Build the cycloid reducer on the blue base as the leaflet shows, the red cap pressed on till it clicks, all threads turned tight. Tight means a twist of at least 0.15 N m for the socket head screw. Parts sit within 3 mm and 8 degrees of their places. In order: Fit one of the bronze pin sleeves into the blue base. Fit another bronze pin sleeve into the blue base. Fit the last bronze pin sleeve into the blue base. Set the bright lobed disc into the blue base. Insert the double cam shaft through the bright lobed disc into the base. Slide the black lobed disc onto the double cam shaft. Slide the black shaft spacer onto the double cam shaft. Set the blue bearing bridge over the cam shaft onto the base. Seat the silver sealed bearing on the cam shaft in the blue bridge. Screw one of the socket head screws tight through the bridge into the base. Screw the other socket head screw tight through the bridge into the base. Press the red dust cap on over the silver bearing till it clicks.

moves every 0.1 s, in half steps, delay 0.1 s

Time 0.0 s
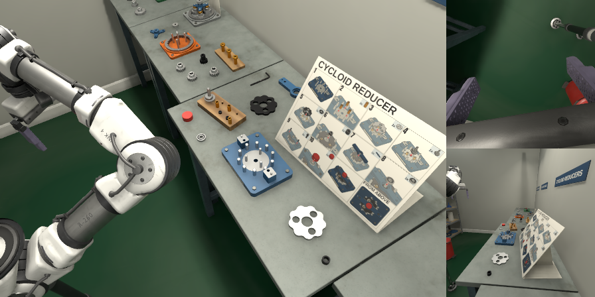C551 R392636379506600501453504412110e457612333

hold
B501501500
B502504500
B504509500
B506514500
B508519500
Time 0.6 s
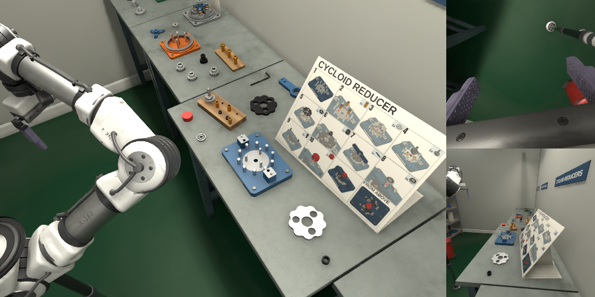C551 R392635381506600501453504412110e457612335

B510524500
B512528500
B513531500
B514534500
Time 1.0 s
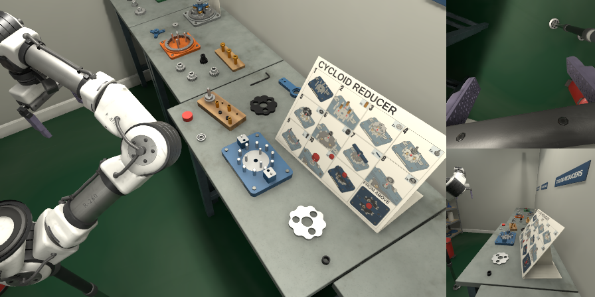C551 R392635391506600501453504412110e457613344

B516538500
B518541500
B519543500
B519544500
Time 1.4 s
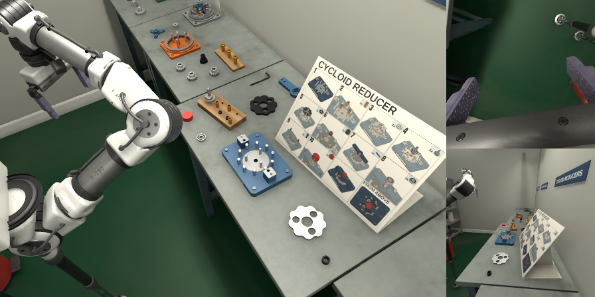C551 R391635407506600501453504412110e457612361

B519545499
B520546499
B520547500
B520547500
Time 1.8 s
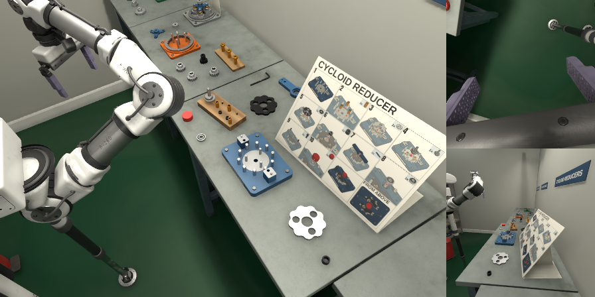C551 R391635427506600501453504412110e456613380

B519546500
B519544500
B518543500
B518541500
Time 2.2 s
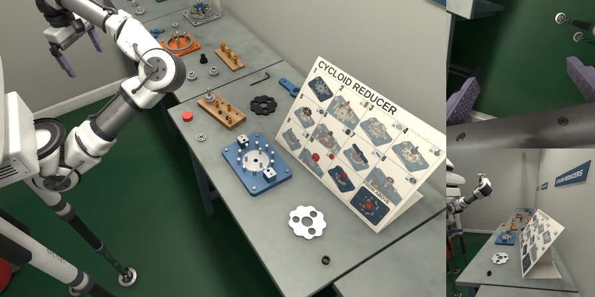C551 R391636447506600501453504412110e456612401

B517538500
B515535500
B513531500
B512528500
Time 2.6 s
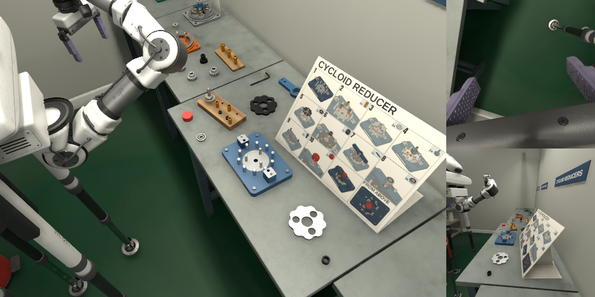C551 R390636465506600501453504412110e456612418

B510524500
B508519500
B506514500
B505510500
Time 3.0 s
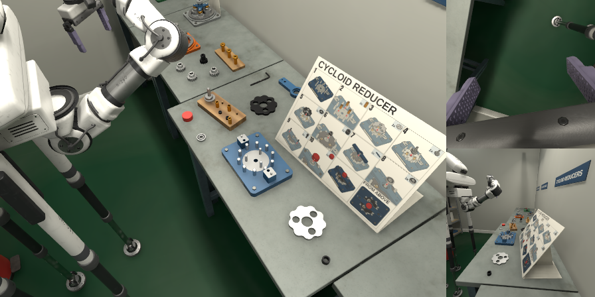C551 R390636476506600501453504412110e455613429

hold
hold
hold
hold
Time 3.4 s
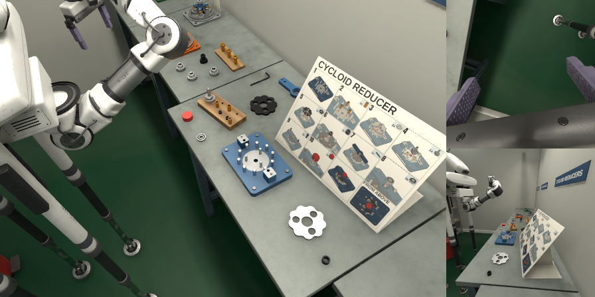C551 R390636479506600501453504412110e455613432

hold
hold
hold
hold
R505502503
